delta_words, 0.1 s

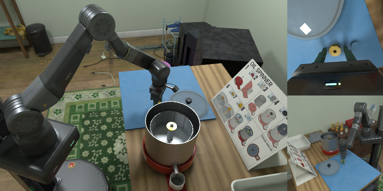R 72 832 793, 0 100 0, -39 0 -92, 58. Base. Camera 1688, 0 70 72, 100 1 0

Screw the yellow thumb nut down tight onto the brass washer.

R right 0 close 40 B500500500
